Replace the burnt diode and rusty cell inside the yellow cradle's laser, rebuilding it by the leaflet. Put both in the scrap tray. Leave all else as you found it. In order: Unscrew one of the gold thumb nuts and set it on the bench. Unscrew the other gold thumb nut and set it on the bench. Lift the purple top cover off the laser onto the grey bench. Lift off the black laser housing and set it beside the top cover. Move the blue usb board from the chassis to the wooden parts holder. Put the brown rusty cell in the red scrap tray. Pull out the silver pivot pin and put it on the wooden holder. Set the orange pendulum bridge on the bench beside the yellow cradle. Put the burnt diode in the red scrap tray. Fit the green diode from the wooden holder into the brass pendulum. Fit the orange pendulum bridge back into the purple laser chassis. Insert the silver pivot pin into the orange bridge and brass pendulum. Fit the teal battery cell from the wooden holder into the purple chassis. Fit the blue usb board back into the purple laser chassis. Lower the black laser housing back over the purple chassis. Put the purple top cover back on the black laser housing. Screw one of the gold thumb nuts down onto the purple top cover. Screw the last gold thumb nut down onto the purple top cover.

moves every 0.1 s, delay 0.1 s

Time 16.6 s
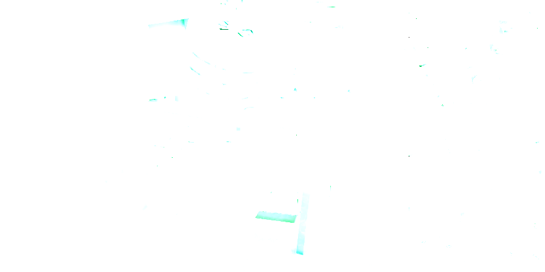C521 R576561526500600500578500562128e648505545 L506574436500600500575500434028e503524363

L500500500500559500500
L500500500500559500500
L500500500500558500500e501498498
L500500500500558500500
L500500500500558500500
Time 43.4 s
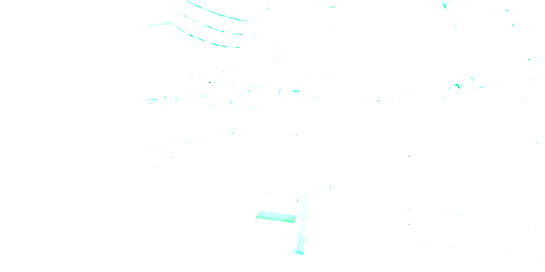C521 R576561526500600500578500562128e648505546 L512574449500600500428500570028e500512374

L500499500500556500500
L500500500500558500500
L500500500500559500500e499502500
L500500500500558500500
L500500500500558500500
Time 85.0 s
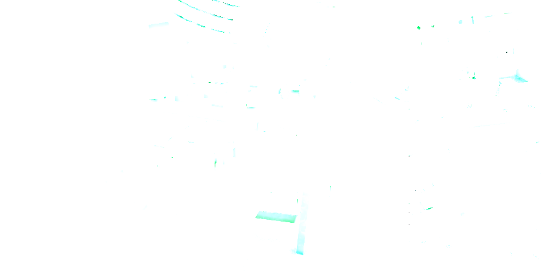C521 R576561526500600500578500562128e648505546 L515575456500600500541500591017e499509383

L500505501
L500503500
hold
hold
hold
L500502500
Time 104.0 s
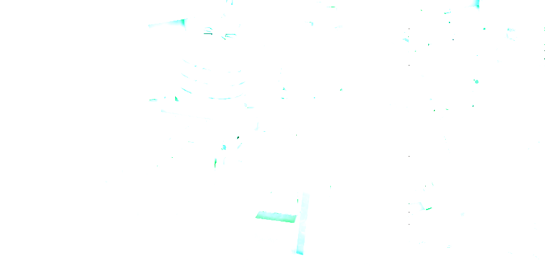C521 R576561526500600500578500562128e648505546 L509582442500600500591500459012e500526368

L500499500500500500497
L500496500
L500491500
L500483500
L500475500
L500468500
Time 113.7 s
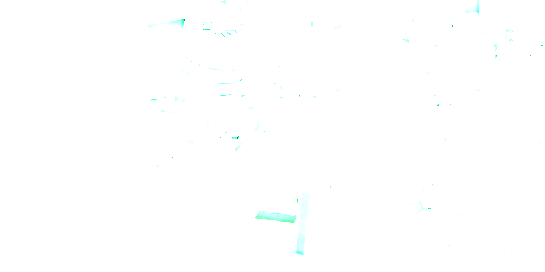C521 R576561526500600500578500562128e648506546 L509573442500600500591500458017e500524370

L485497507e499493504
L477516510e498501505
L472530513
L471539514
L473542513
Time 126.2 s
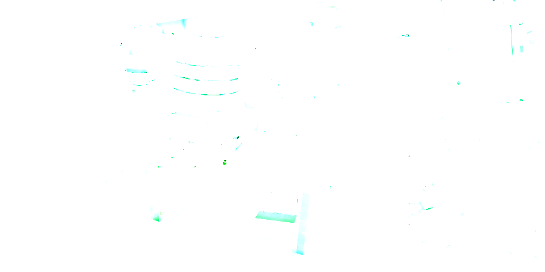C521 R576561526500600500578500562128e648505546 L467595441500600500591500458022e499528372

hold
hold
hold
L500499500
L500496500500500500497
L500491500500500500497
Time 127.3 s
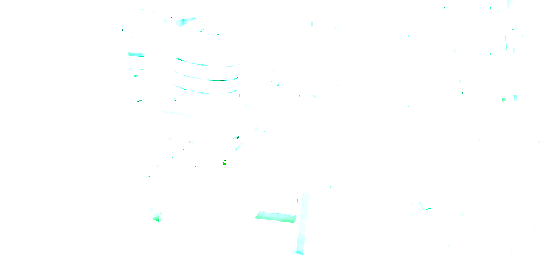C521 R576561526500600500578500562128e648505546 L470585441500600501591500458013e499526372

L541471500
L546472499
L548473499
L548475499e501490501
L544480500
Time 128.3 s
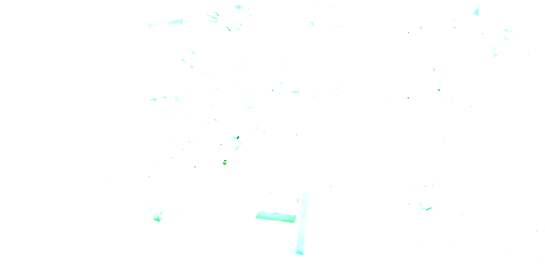C521 R576561526500600500578500562128e648505546 L508568440500600500591500458013e501523369

L500529500500499500500
L500522500
L500515500
L500509500
L500505501
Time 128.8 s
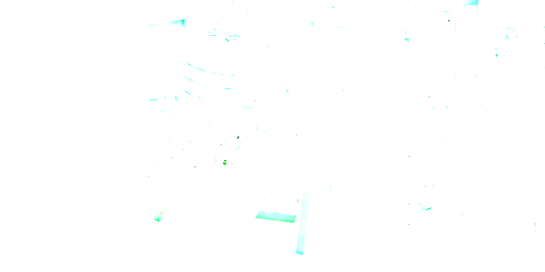C521 R576561526500600500578500562128e648505546 L509582440500600500591500459013e501526366

hold
L500500500
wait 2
L500500499
L500501497500501500500
L500503497
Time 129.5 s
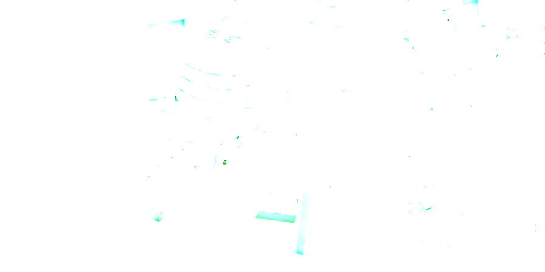C521 R576561526500600500578500562128e648505546 L509583440500600500591500459013e501527366

L500505498
L499505500
L498502501
L497502502
L498503501
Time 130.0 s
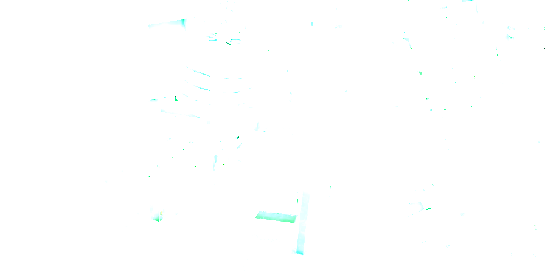C521 R576561526500600500578500562128e648505546 L508585439500600500591500458013e502527365

L500505500
L500506500
L500506500
hold
hold
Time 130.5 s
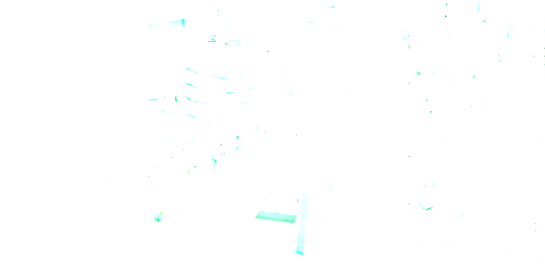C521 R576561526500600500578500562128e648505546 L508587440500600500591500458013e502528365

L500500500
hold
L500500500500500500510
L500500500500500500504
hold
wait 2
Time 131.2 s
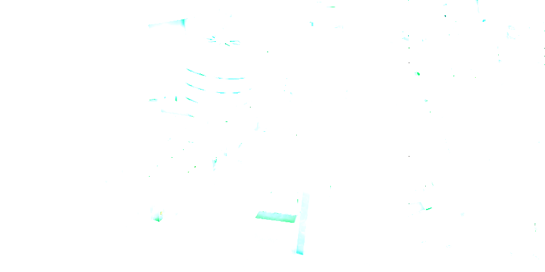C521 R576561526500600500578500562128e648505546 L508588440500600500591500458023e502528365

hold
hold
L500497500
L500492500500500500510
L498489502
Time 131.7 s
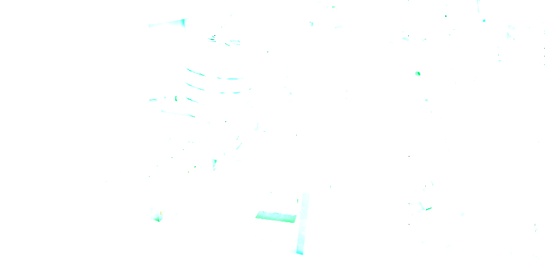C521 R576561526500600500578500562128e648505546 L508587440500600500591500458017e502528365

L496488506
L494493510
L492500511
L494505508
L497506503
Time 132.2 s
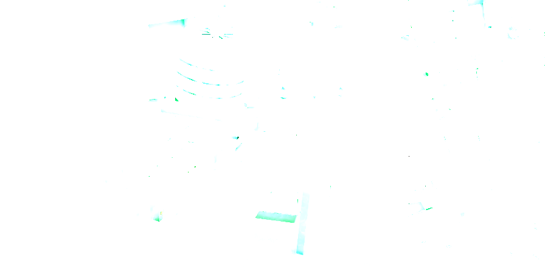C521 R576561526500600500578500562128e648505546 L505583444500600500591500458027e500526369

L499504501
L500502500
hold
L500500500500500500481
hold
hold
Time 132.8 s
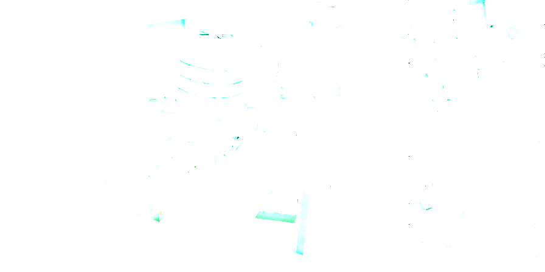C521 R576561526500600500578500562128e648505546 L504585444500600500591500458027e500527370

hold
hold
hold
L500500500500500500507
hold
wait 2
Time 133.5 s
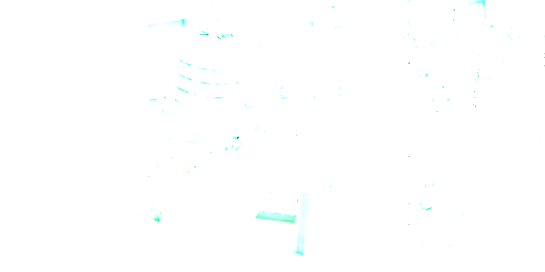C521 R576561526500600500578500562128e648505546 L504585444500600500591500458006e500527370

hold
hold
hold
hold
hold
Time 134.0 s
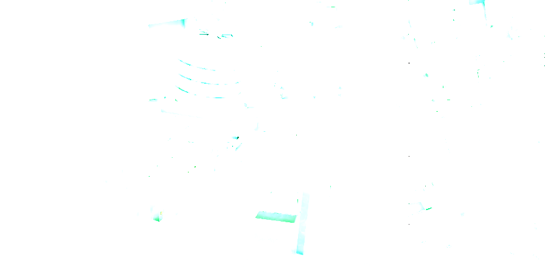C521 R576561526500600500578500562128e648505546 L504585444500600500591500458013e500527370

L500499500
L500496500
L500491500e501493500
L500482500e500493501
L500474500e499494504
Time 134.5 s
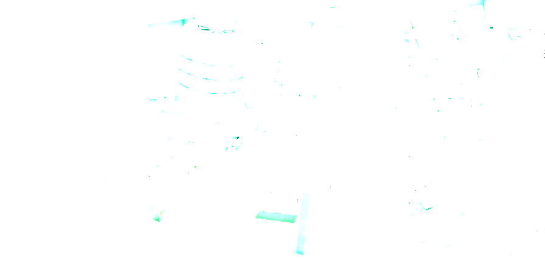C521 R576561526500600500578500562128e648506546 L504582444500600500591500458013e500525370

L500472500e499492505
L498473501500500500514
L493486503
L487504506
L481525509
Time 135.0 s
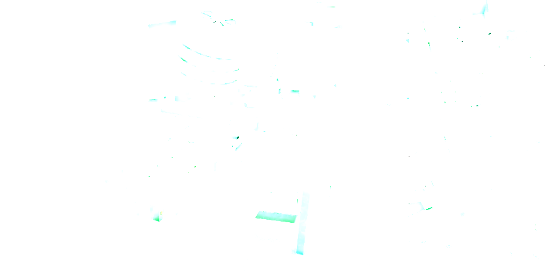C521 R576561526500600500578500562128e648506546 L502570445500600500591500458013e499522372

L478539511
L478543510
L480541509
L485533507
L491524504
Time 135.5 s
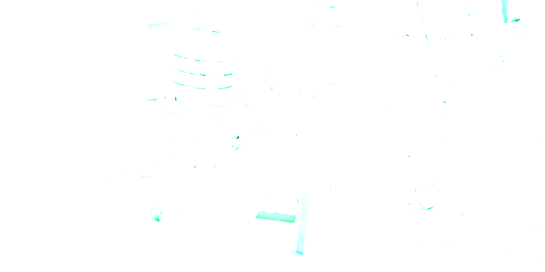C521 R576561526500600500578500562128e648506546 L491591451501600500591499458027e498526376

L496515502
L499510501
L500506500e500499501
L500504500e500498501
Le500498501
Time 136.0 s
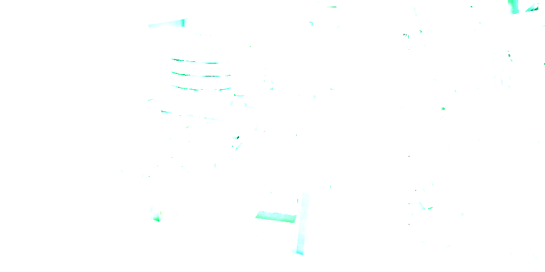C521 R576561526500600500578500563128e648505546 L490598451500600500591500458027e497528377

L500500500500499500500
hold
hold
L500504499
L500508499
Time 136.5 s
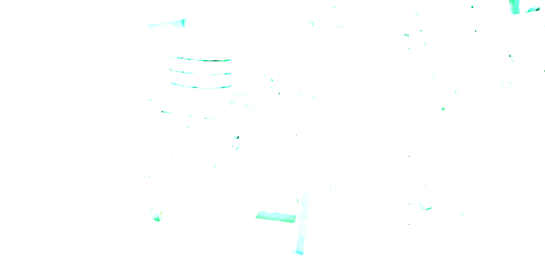C521 R576561526500600500578500562128e648505546 L490598452500600500591500459027e497527377

L500509500
L500507500
L500504500
hold
hold
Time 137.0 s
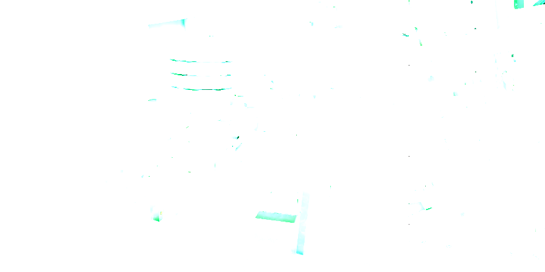C521 R576561526500600500578500562128e648505546 L490602451500600500591500459027e497528377

L500500500500500500483
hold
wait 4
L500499500500500500492
L500496500
L500491500
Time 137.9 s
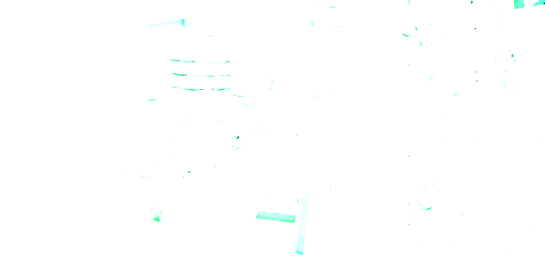C521 R576561526500600500578500562128e648505546 L490602451500600500591500459017e497528377

L500482500
L501473500
L506466497
L512461495
L520458491
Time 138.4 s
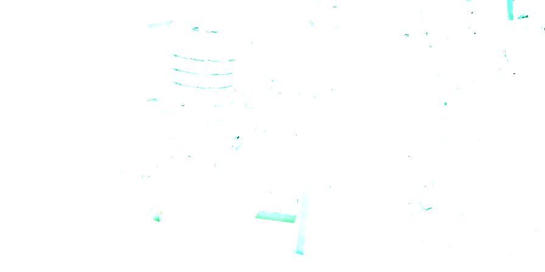C521 R576561526500600500578500562128e648505546 L491590451500600500591500459017e498526376

L527459488
L529467486
L529477486
L524490490e503495494
L516500493
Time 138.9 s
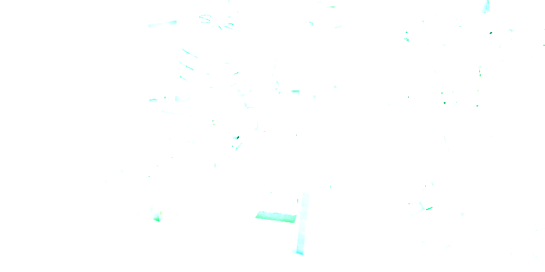C521 R576561526500600500578500562128e648505546 L504570444499600500591501459017e499523372

L508506497
L503509499
L500507500
L500504500
hold
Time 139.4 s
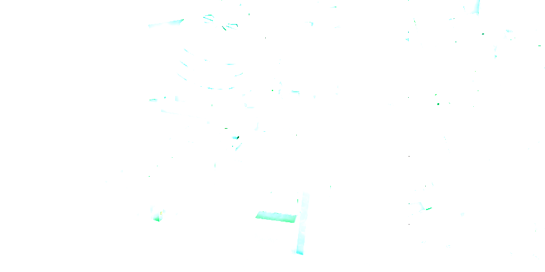C521 R576561526500600500578500562128e648505546 L509573442500600500591500459017e500523370

hold
hold
L499501500500501500500
L499502500
L500503500
L500504500
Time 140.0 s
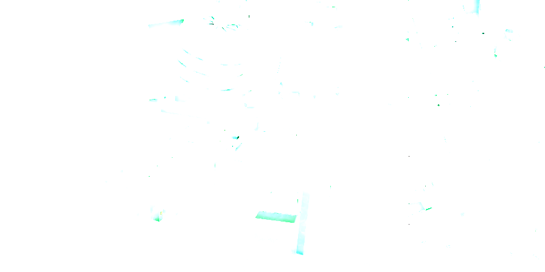C521 R576561526500600500578500562128e648505546 L509574442500600500591500458017e500523370

L500505500
L500506499
L500506499
L500505500
L500505501
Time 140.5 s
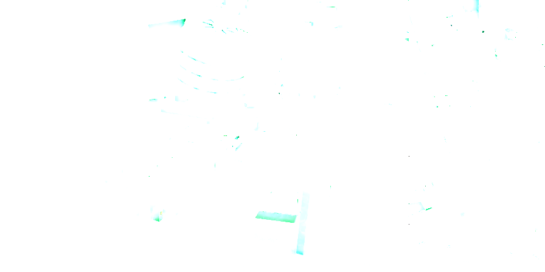C521 R576561526500600500578500562128e648505546 L509577442500600500591500458017e500524369

L500506500
L500506500
L500505500
L500505500
L500505500
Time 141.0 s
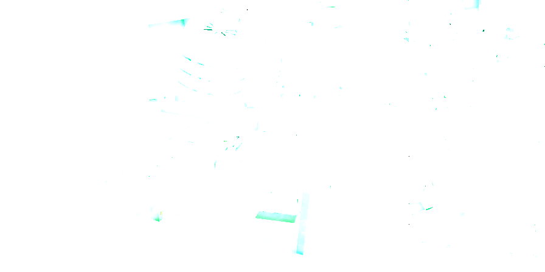C521 R576561526500600500578500562128e648505546 L509580442500600500591500458017e500525369

L500505500
L500506500
L500506500
L500505500
L500505500
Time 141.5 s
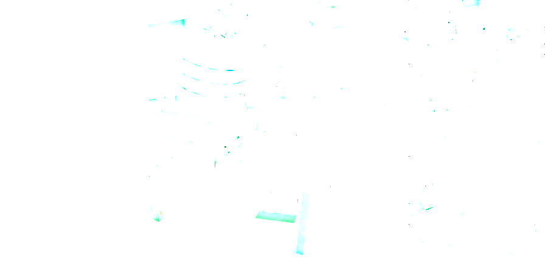C521 R576561526500600500578500562128e648505546 L509583442500600500591500458017e500526368

hold
hold
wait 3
L500501500500500500510
hold
hold
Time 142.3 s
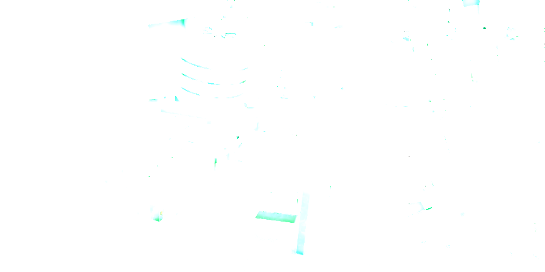C521 R576561526500600500578500562128e648505546 L509584442500600500591500458017e500526368

hold
hold
hold
L500499500
L500495500
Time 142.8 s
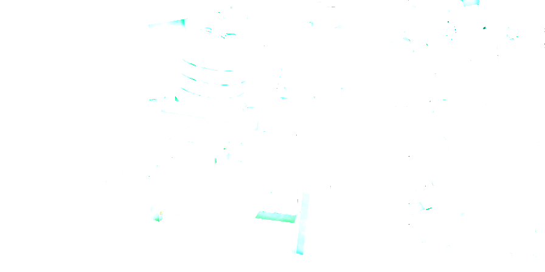C521 R576561526500600500578500562128e648505546 L509584442500600500591500458027e500526368

L500489500
L500481500
L500474501
L500469503
L499469507500500500494
